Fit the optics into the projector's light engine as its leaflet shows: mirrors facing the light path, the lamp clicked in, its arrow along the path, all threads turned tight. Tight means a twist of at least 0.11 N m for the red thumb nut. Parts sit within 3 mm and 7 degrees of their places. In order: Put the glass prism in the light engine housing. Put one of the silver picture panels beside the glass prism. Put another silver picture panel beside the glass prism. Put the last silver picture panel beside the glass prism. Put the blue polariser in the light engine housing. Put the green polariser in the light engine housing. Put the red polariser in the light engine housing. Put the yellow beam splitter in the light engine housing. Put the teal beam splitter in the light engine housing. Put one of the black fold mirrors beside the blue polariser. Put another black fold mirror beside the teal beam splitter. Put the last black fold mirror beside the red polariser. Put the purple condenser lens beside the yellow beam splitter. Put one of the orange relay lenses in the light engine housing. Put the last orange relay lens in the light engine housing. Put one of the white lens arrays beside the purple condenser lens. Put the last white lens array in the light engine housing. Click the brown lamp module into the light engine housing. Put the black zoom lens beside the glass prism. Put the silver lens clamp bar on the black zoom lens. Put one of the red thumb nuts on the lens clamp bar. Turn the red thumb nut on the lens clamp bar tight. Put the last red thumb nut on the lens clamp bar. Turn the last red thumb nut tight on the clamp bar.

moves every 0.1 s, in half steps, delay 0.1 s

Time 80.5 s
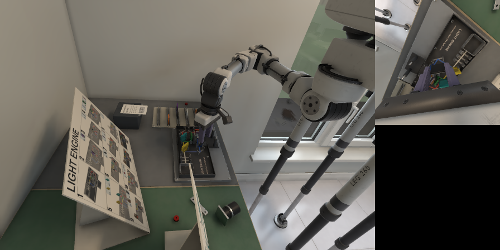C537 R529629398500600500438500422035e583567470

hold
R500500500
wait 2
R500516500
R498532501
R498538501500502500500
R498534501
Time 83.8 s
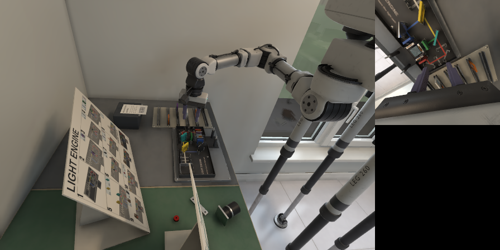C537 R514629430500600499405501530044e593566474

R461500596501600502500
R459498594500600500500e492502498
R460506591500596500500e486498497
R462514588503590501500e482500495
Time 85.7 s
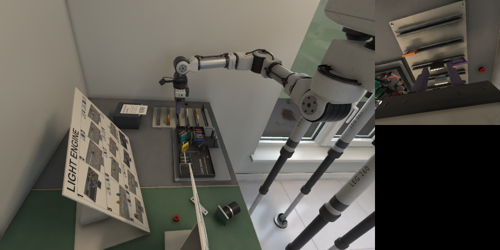C537 R501642462500600500489500599044e590572473

hold
hold
R500500500500500500460
R500500500500500500460
R500500500500500500460
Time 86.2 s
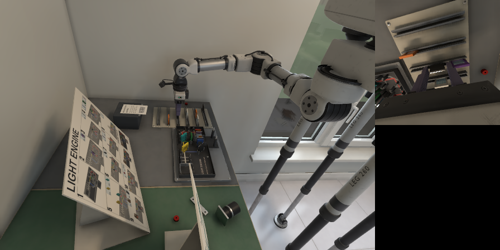C537 R501644462500600500489500599044e589574473

R500500500500500500460
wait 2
R500496500
R500482500
R500462500
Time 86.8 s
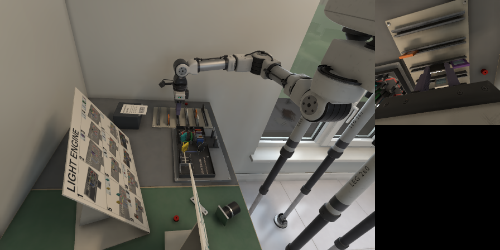C537 R501644462500600500489500599035e589574473

R500434500e504458499
R503414491500506500500
R508418458500528500500
R517440421500552500500
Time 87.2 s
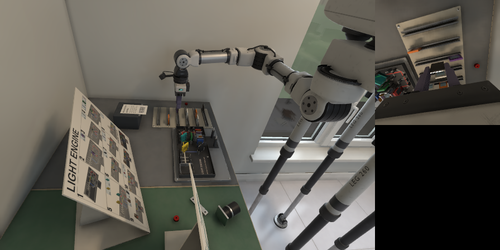C537 R501631462500600500490500600035e590566473

R521468395500568500500e498472497
R525488385500576500500e495474496
R523508391497574499500e487484494
R521520405497564499500e481494493
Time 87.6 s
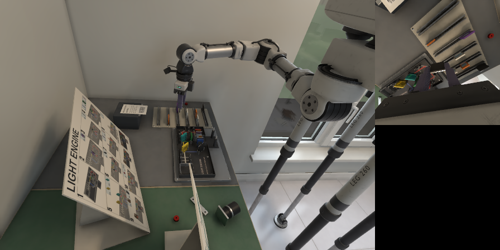C537 R505623443500600501534499594035e590560472

R513528436497542499500
R506534469500520500500
R502526492500508500500
hold
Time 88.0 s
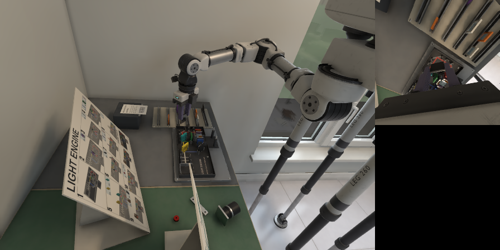C537 R508628429500600500562500579035e587560471

R500502500
hold
hold
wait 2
R500516500500498500500
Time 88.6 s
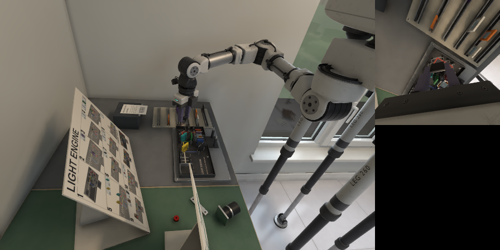C537 R508630429500600500563500578035e587561471

R500532500
R500538500
R500532500
R500526500
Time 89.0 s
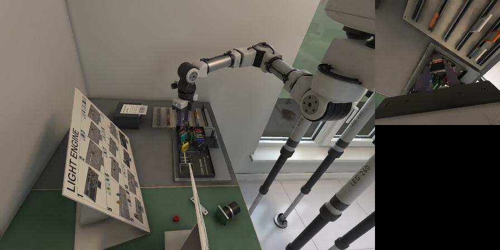C537 R508635429500600500562500578035e586564471

R500524500e497506499
R500522500
R500520500
R500512500
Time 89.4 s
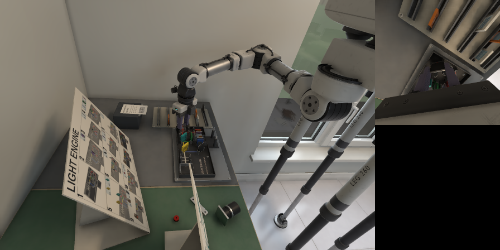C537 R508640429500600500562500578035e586566471

hold
hold
R500502500500500500510
R500502500500500500509
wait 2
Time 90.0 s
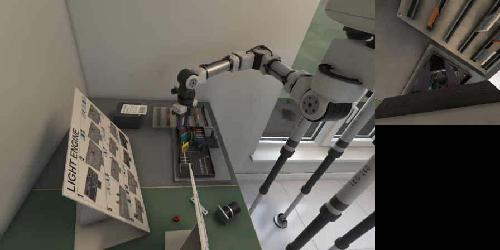C537 R508641429500600500562500578040e586567472

hold
hold
R500490500
R500472500
R507452510500494500500
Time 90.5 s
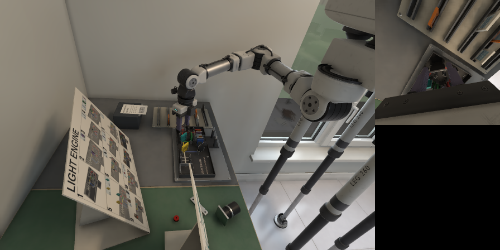C537 R508640429500600500562500578044e586567472

R516438528500486500500
R530446559500474500500e557472513
R544470588499462498500e576486517
R556494609499454498500e590498517
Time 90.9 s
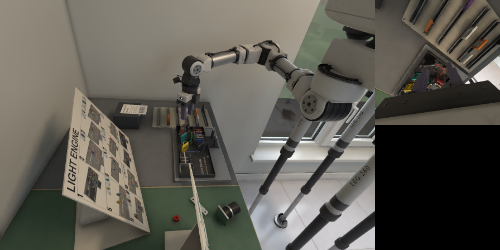C537 R512629437500600500551500586044e592562473

R559502614499450498500e591508514
R559500614500450500500e585508508
R558500613500450500500e577506504
R556508609502452499500e568508501
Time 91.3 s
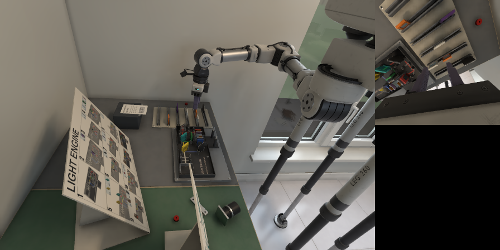C537 R524629460500600499519501598044e611563476

R551518598502456499500e555514500
R537530574502466499500e540520499
R522540543500480500500e522520500
R508536516500492500500e503518501
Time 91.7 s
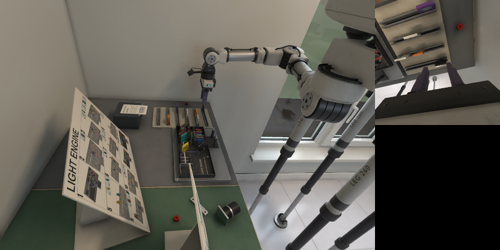C537 R533634478500600499491501600044e623565476

R502518503
R500506500
hold
hold
hold
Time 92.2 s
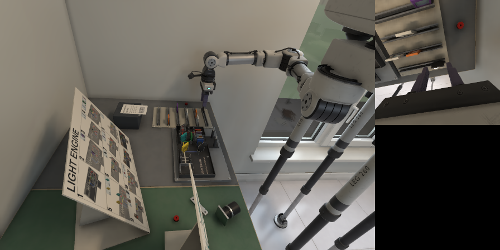C537 R534637479500600499489501599044e623568476

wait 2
R500514500
R501528502
R500532500
R500526500
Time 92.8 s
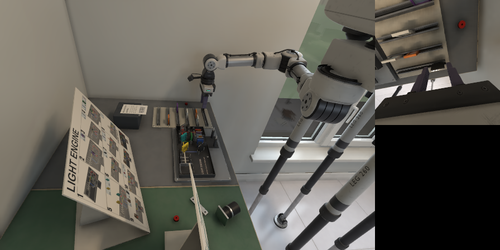C537 R534641479500600499489501599044e623570476

R500514500
R500506500
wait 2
R500500500500500500460
R500500500500500500460
R500500500500500500460
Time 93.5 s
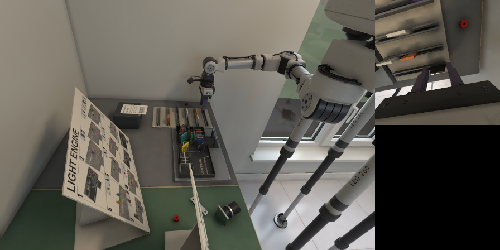C537 R534644479500600499489501599044e623572476

hold
R500500500500500500490
R500500500500500500490
R500488500500500500490
R500466500
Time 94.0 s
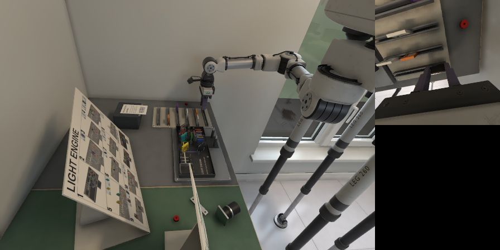C537 R534644479500600499489501599035e623572476

R501434497500504500500e503460498
R498404489500514500500e502444496
R496406472500538500500e497444495
R490440449500572500500e488460496
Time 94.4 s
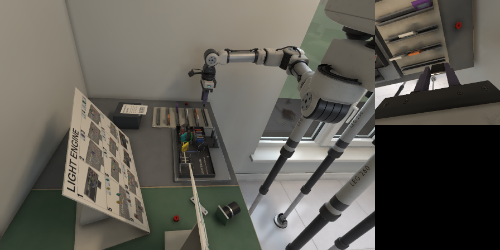C537 R534631478500600500493500600035e624565476

R488474431500596500500e486470497
R486492425500604500500e482476498
R486498425498604501500e477482498
R486500428498604501500e474482498
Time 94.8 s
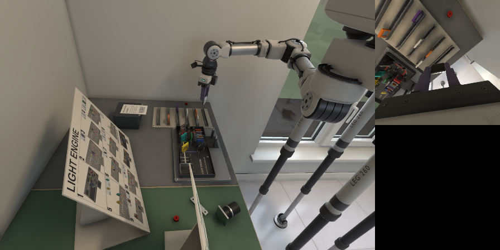C537 R532623466500600500551500586035e621557475

R486500428498604501500e472480497
R486502425500604500500e469478497
R486500425500606500500e465474494
R487500427498606501500e463472491
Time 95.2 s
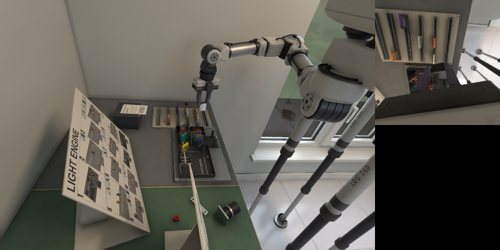C537 R529623451500600500596500529035e615553474

R487502430498602501500e463472491
R488506431498598501500e460476491
R490518445500580500500
R494534466500552500500
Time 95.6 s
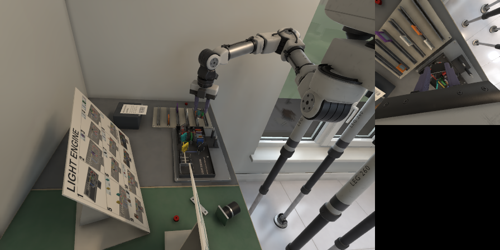C537 R526624436500600500591500459035e607547472

R496536483500524500500
R499522496
R499506498500502500500
hold
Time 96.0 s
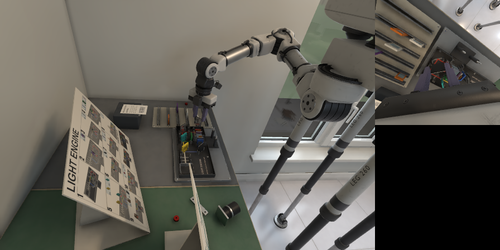C537 R525629431501600500578499438035e602549472

R500500500
hold
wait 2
R503516501
R504530502
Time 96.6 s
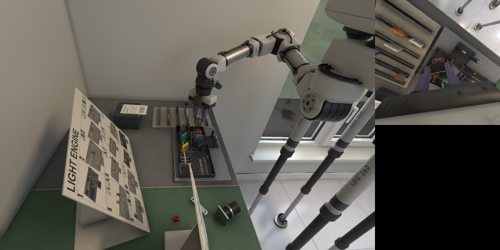C537 R525630431501600500578499438035e602549472

R503536501
R500530500
R500528500
R501524502e499508503
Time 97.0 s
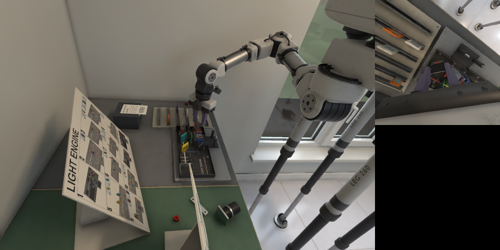C537 R526636431501600500578499438035e602552473

R501524502e496504501
R501518502
R501512502
hold
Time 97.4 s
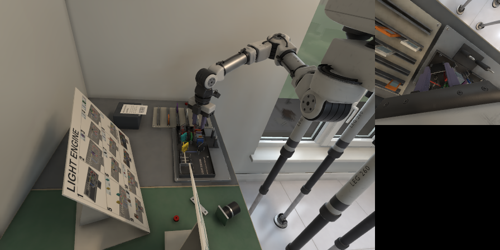C537 R526640431500600499578499438035e601554473

hold
R501510502500500500510
R501510502500500500509
hold
R500504500
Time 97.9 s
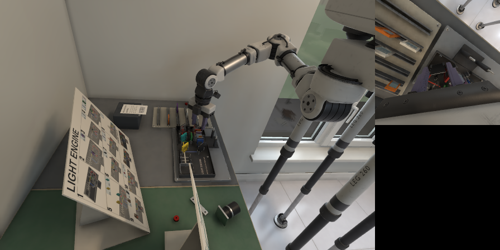C537 R526641431500600499578499438045e601554473

R500486500
R500466500
R496450508500488500500
R487442523500466500500
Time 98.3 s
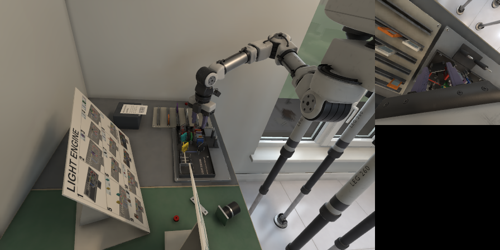C537 R526637431500600499579500438044e602553473

R476452540500438500500e506488498
R469476554500416500500e498504501
R462494562502404499500e491520504
R461500564502400499500e486528504
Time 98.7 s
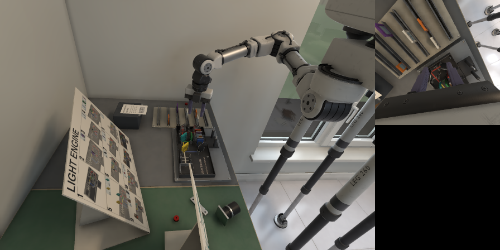C537 R521629440500600499598500481044e603551473

R461500564500400500500e485526503
R461500564500400500500e485526503
R461500564500400500500e481522501
R461500564500400500500e476522499
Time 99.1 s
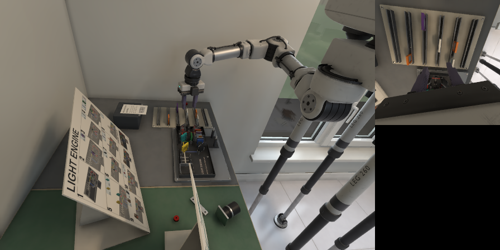C537 R512629454500600499587500549044e600557474

R461500564501400502500e474518498
R462500566501400502500e472520497
R463506563503402501500e471520496
R463514560503406501500e468524495
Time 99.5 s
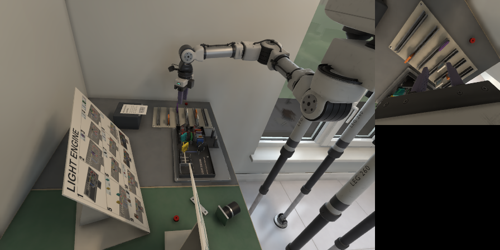C537 R504629467500600499534501594044e595561473

R471528546502426499500e472526494
R484540527500456500500e479526497
R493538512501480502500
R498522504
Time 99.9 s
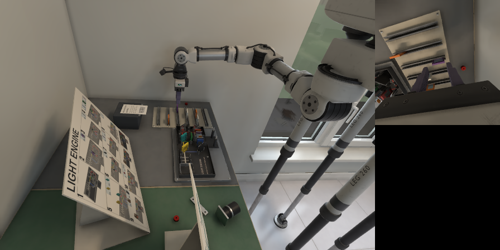C537 R500636475501600499490501600044e589566472

hold
hold
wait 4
R500516500
R501530502
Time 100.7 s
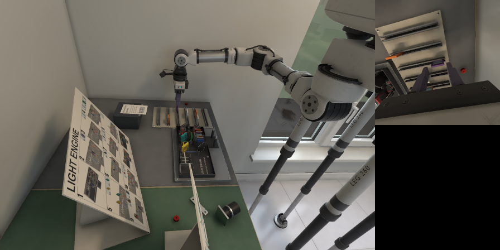C537 R499637476500600500489500599044e589568473

R501534502
R501526502
R500514500
hold
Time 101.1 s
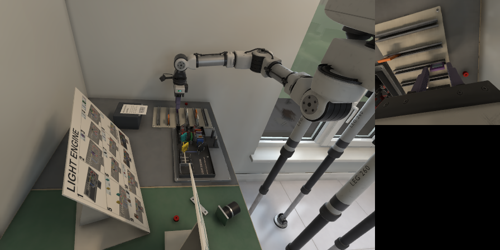C537 R499643476500600500489500599044e589571473

hold
R500500500
R500500500500500500460
R500500500500500500460
R500500500500500500460
R500500500500500500461
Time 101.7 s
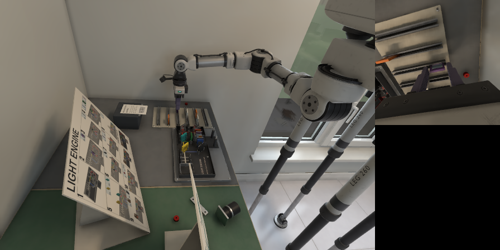C537 R499644476500600500489500599039e589572473

R500496500
R500478500
R501454497e500474500
R502422492500496500500e502456499
